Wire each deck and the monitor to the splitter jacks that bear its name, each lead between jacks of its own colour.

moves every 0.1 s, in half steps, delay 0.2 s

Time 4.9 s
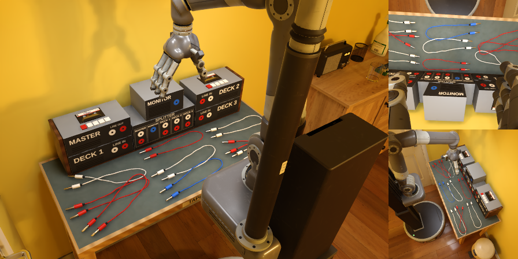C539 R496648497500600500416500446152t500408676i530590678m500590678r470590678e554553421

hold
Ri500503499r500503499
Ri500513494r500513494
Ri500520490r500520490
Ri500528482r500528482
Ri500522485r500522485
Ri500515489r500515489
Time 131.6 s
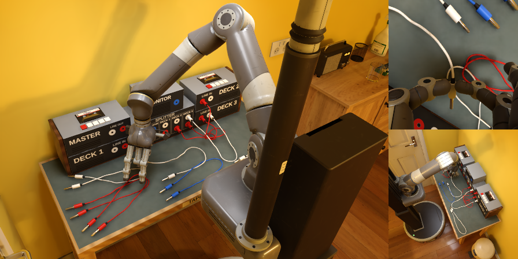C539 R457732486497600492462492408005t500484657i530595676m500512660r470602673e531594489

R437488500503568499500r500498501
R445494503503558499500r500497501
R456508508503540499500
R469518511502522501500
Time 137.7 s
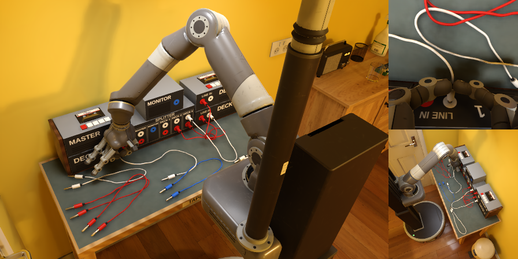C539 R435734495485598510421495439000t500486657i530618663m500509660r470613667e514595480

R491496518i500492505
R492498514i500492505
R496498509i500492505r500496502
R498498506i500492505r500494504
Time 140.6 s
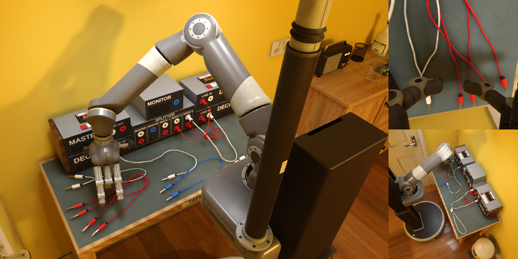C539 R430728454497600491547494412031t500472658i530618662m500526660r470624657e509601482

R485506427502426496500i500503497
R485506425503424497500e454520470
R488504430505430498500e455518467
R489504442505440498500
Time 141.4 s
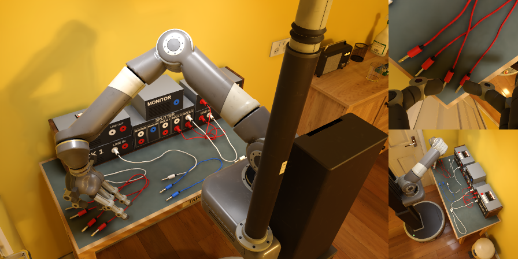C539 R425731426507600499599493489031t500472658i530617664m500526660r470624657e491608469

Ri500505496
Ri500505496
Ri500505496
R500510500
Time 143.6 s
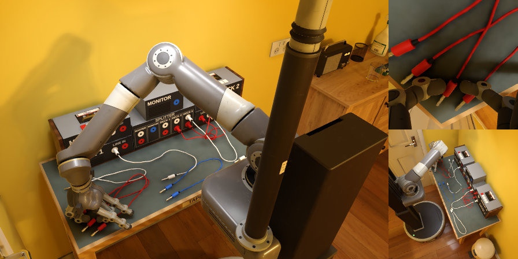C539 R424746426507600499600493495019t500477658i530622660m500519660r470624657e486617468

Rt500504500m500495500
Rt500504500m500495500
Rt500503498i500502498m500494497r500499501
Rt500509494i500499501m500484490r500496503
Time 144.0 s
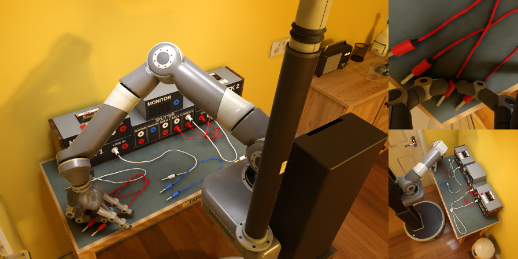C539 R424746426507600499600493495011t500480658i530622660m500514660r470624657e486617468

Rt500515489i500496504m500476482r500494505
R500498500t500516489i500493506m500477483r500492506
R500494500t500514492i500491507m500479487r500492506
R500486500t500511495i500492506m500483491r500492506
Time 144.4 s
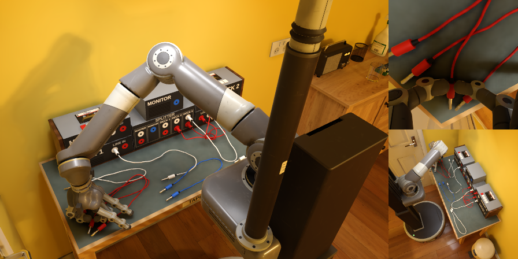C539 R424746426507600499600493495006t500482657i530618663m500511659r470620660e486616468

R502476501t500507497i500492505m500488494r500492505
R506468507500506500500r500492505e516482509
R511460515500512500500i500496502r500492505e523476514
R520462530500522500500i500494503m500487492r500493504e533470520
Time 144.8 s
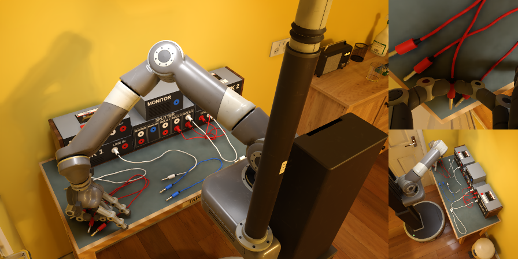C539 R424742426507600499600493495006t500483657i530608670m500512660r470611667e488613469

R530470543500532500500i500493504r500494504e541470527
R538480555500542500500t500508496i500493504m500486492r500494503
R544488561500548500500t500510494i500495503m500483489r500495503
R549494565500552500500t500512493i500497501m500481487r500494503
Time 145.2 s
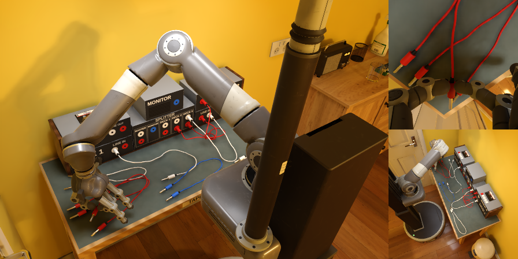C539 R430734433506600498597494475006t500482657i530602673m500511660r470603672e497606475

R548494567500552500500t500513492m500478485
R548494567500552500500t500515491m500476483r500496503
R549494565502552501500t500517489i500497501m500473480r500497502
R549494565502550501500e556478521
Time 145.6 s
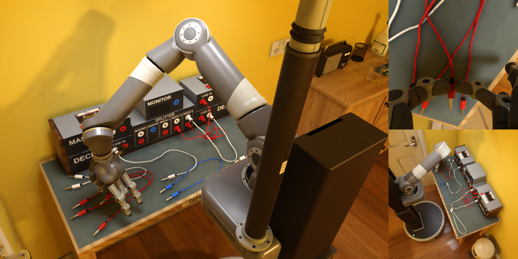C539 R440733448504600496579494439006t500483657i530597675m500511660r470597675e509600481

R547492565500550500500t500518489m500472480e556480521
R546492566500552500500e552478515
R548494567503552499500e550478510
R548494567503550499500
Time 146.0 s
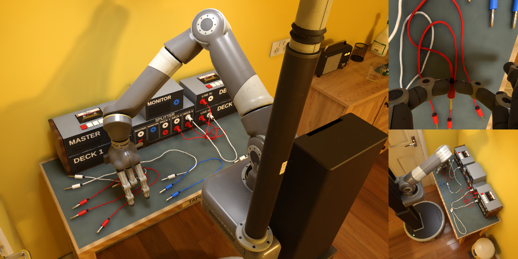C539 R449731461502600496553495416006t500483657i530595676m500512660r470595676e519596484

R549494565503550499500
R546494566503552499500
R545494564502552501500
R547494565502550501500
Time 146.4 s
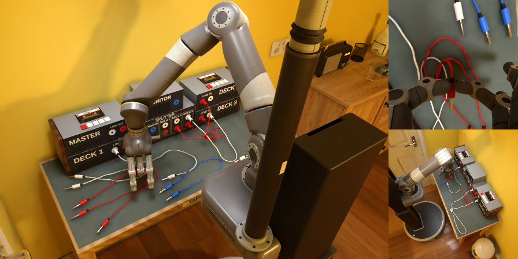C539 R461730477501600497511497401005t500483658i530595676m500512660r470595676e532590486

R549494565503550499500
R548494567501552498500
R546494566503552499500
R547498565503550499500e534494505
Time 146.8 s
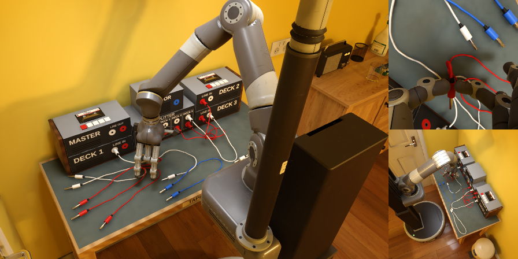C539 R472728492499600498471498404005t500483658i530595676m500512660r470595676e541587486

R547502565503550499500e533500509
R546508566501552498500e525502508
R546510566501552498500m500471478
R537516558503542499500
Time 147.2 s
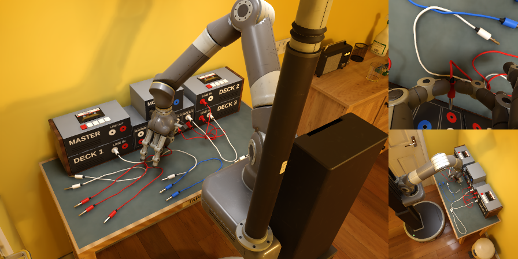C539 R482728507499600499436499423005t500483658i530595676m500512660r470595676e547587488

R520522545503528499500
R505526530500514500500
R496522520500506500500
R495514511t500516491m500473481r500499500
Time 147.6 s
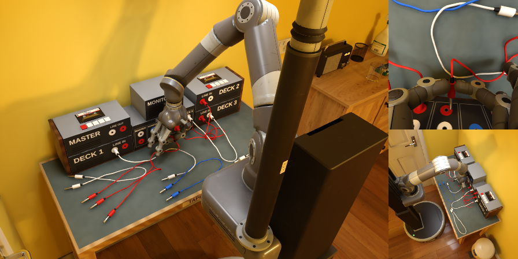C539 R489733518500600500417500445005t500483658i530595676m500512660r470595676e548591491

R497506503t500513493i500496502m500478485r500496501
Rt500509495i500494502m500483489r500494502
Rt500508496i500496501m500485491r500498501
Ri500501500r500501500
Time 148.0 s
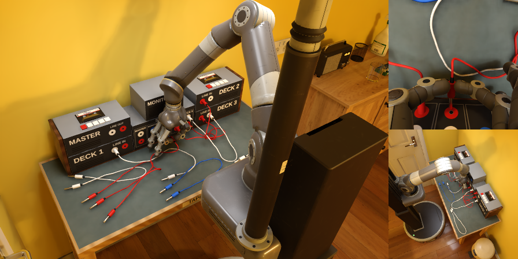C539 R488735520500600500416500446005t500483658i530593677m500511660r470592677e547592492

R499500502i500503499r500503499
R495500507498500499500
R492500510496500498500i500502499r500502499
R492500510496500498500
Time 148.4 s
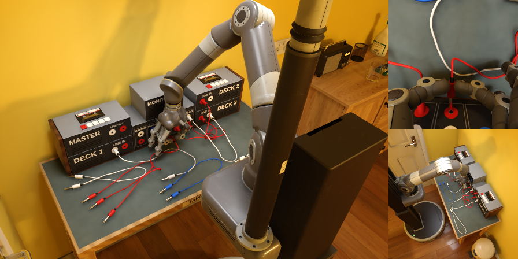C539 R488735521500600499416500446005t500483658i530592677m500511660r470592677e547593492

R494500508
R495498507504500502500
R495500507509500504500
R497500507512500507500
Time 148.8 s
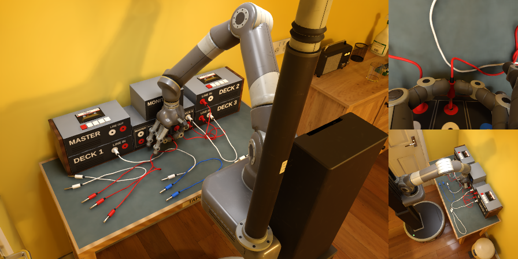C539 R486735523500600499416500446005t500483658i530594677m500511660r470594677e547594493

R496498509513500510500
R497498507510500506500t500510495m500483489r500501500
R495498507t500512493m500480486
R495500507502498501500t500513492m500479485
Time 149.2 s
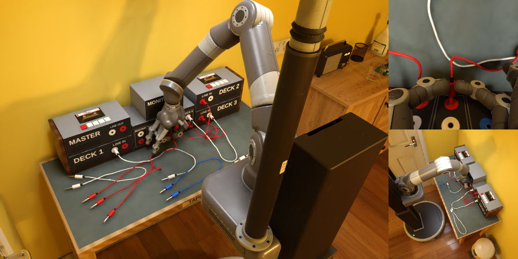C539 R485735525495600507416500446006t500483658i530594677m500511661r470594676e546591491

R496500509500494500500t500512493m500480487r500499500
R496498509500494500500t500514492m500478485
Rt500515491m500475482
Rt500517489m500473479r500501500
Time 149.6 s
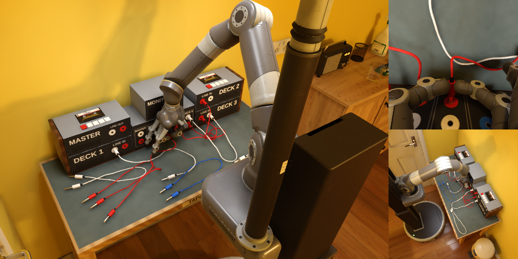C539 R485736526495600507418500443005t500483659i530594677m500511661r470594677e546592492

Rt500518488m500471478
hold
hold
R500498500501498503500t500517489m500474480
R500498500503496503500t500508496m500487493
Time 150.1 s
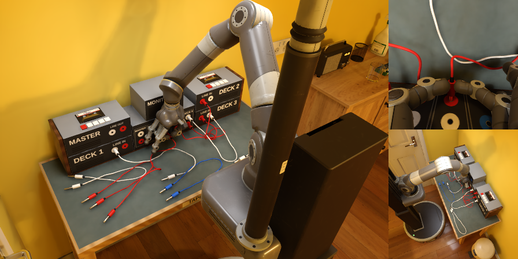C539 R484736526495600507418500443005t500483659i530594677m500511660r470595676e546592492

R500498500505496504500t500499500m500500501
R499500502505496504500t500498500m500502500
R499500502507496505500t500497500m500503500
R500500500508494506500t500496500m500505500
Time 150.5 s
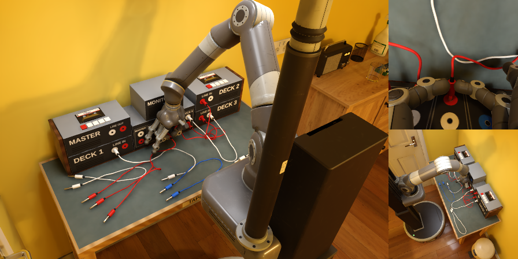C539 R484735527492599510419499441007t500482659i530594677m500512661r470595676e547591491

R504500491t500495499i500512494m500508499r500511494
R509500484t500498499i500517491m500506499r500517491
R511500485i500517491r500521487
R511500485i500516489m500501500r500516489
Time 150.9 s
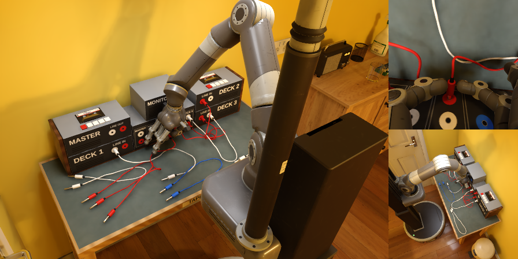C539 R485735525489598514421500439018t500478658i530603672m500519660r470603672e546588489

R506500490i500515489r500514490
Rr500509493
Ri500507494r500506495
hold
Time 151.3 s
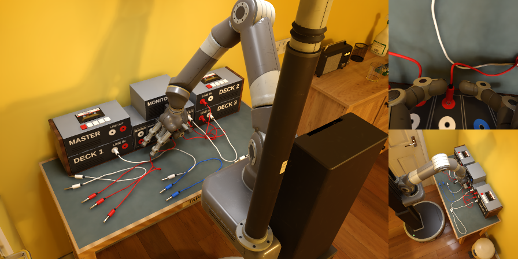C539 R486735523489598513421500439018t500478658i530622659m500520660r470621660e546587488

Rt500504500i500501499m500496500r500502498
Rt500505500m500495500
R499500502m500495500
Rt500504500m500495500
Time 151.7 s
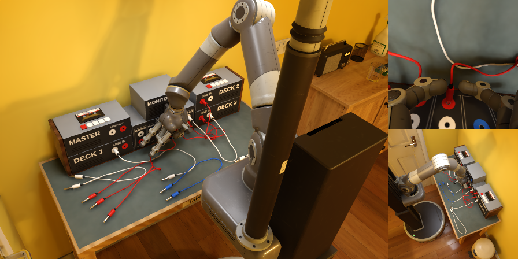C539 R486735523489599513421500439014t500480658i530621660m500517660r470624657e546587488

Rt500503500m500495500
Rt500503500m500495500
Rt500504500m500495500
Rt500504500m500495500
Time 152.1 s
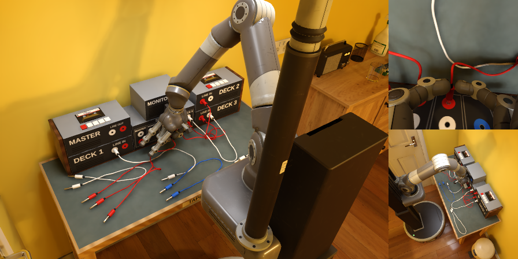C539 R486735523489599513421500439005t500484658i530622659m500512660r470625657e546587488

Rt500504500
Rt500500499m500498499r500500501
R499500502t500502497i500499500m500495496r500496504
Rt500504496i500495504m500492494r500493506
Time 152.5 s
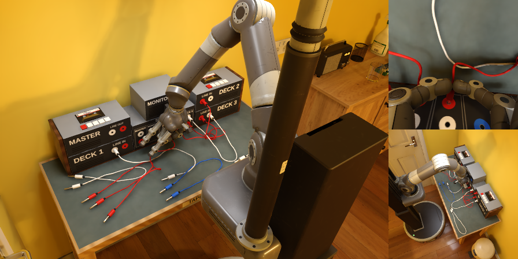C539 R486735523489598513421500439000t500486659i530623659m500509661r470625656e546587488

R498500504i500492506r500491507
Rt500506497i500493505m500492496r500490508
R496500505i500495503r500493505
R494500508i500499501m500492496
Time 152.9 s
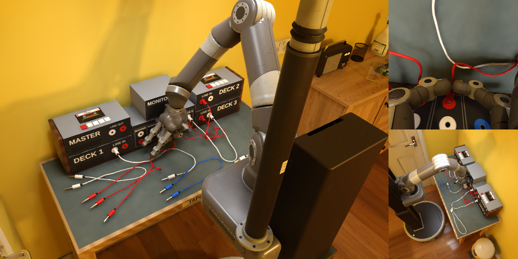C539 R486735523489599513421500439000t500485658i530613667m500508660r470614666e546588488

R490500513i500501499r500498501
R488498519
R484498524
R480498528
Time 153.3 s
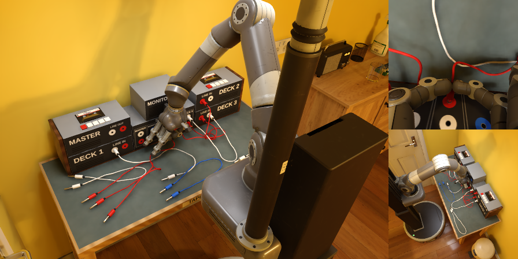C539 R486735525490599513421500439000t500486658i530605672m500508660r470605672e546589489

R476498531t500503498i500507495m500495498r500507495
R476498531i500510493r500509494
Ri500511492r500510493
R488500513t500502500i500510493m500496499
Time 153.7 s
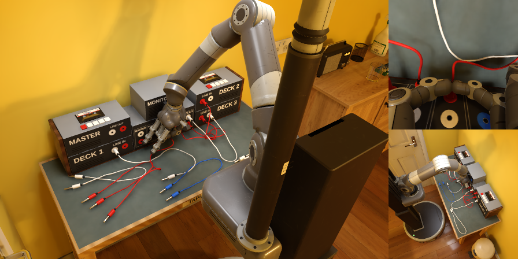C539 R484735527490599513420500440000t500487656i530604673m500506658r470605672e546590490

R492500510t500503499i500507495r500505496
R494500504i500504497m500495498r500503498
R497502501t500504499i500502498m500494498r500502499
R497502501i500501499m500494497r500501499
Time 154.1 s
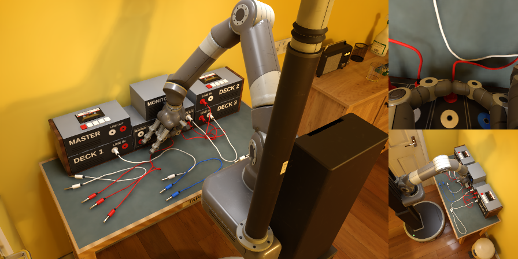C539 R484735527489599513421500439000t500487656i530609670m500506658r470609670e546589489

Ri500501499r500499500
Rr500498501
Ri500503498r500495503
Ri500506496r500494503
